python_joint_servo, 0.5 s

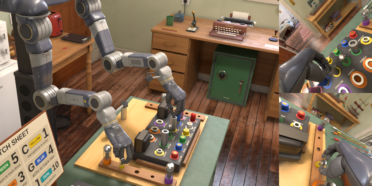R joints 5 9 6 92 -8 -66 11, 483 -298 914, 0 0 -100, 93 -38 0, 25, tips 15 26 124, 23 66 125, 6 67 125, -10 40 66, -22 39 59. L joints -17 39 -6 66 -1 -69 9, 591 1 984, 0 0 -100, -97 26 0, 0, tips 15 -44 122, 23 -54 124, 6 -54 123, -10 -40 62, -21 -39 57. Torso joints 709. Base. Camera 894 -1287 1754, -30 83 -46, 93 37 6
right.servo_j([0.087, 0.161, 0.112, 1.614, -0.144, -1.154, 0.198])
right.gripper.move(0.025)
right.move_thumb(0.015, 0.026, 0.124)
right.move_index(0.023, 0.066, 0.125)
right.move_middle(0.006, 0.067, 0.125)
right.move_ring(-0.010, 0.040, 0.066)
right.move_little(-0.022, 0.039, 0.059)
left.servo_j([-0.304, 0.681, -0.110, 1.147, -0.014, -1.202, 0.158])
left.gripper.move(0.000)
left.move_thumb(0.015, -0.044, 0.122)
left.move_index(0.023, -0.054, 0.124)
left.move_middle(0.006, -0.054, 0.123)
left.move_ring(-0.010, -0.040, 0.062)
left.move_little(-0.021, -0.039, 0.057)
torso.move(0.709)
base.move(0.000, 0.000, 0.000)

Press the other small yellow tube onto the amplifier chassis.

right.servo_j([0.087, 0.148, 0.112, 1.583, -0.146, -1.109, 0.206])
right.gripper.move(0.009)
right.move_thumb(0.015, 0.033, 0.124)
right.move_index(0.024, 0.056, 0.126)
right.move_middle(0.006, 0.058, 0.125)
right.move_ring(-0.010, 0.040, 0.065)
left.servo_j([-0.315, 0.389, -0.130, 1.628, -0.058, -1.396, 0.187])
left.gripper.move(0.041)
left.move_thumb(0.015, -0.019, 0.124)
left.move_index(0.024, -0.075, 0.125)
left.move_middle(0.006, -0.075, 0.125)
left.move_ring(-0.010, -0.040, 0.066)
left.move_little(-0.021, -0.039, 0.060)
